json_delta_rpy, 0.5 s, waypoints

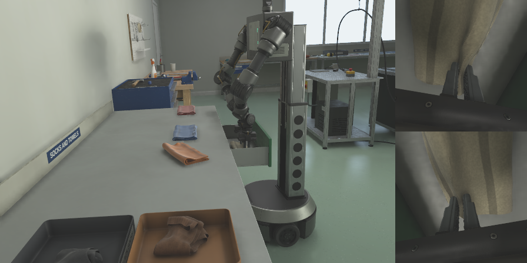R 198 -75 624, 3 -1 -100, 100 -9 3, 9. L 215 98 624, 3 0 -100, -100 9 -3, 10. Base. Camera 723 2016 1321, -10 -96 -27, -99 12 -5

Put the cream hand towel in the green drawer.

{"right": {"position": {"x": -8.0, "y": 0.2, "z": -1.4}, "rotation": {"roll": 0.0, "pitch": 0.1, "yaw": 0.0}, "grip": 0.24}, "left": {"position": {"x": -6.9, "y": 1.1, "z": -1.0}, "grip": 0.25}}
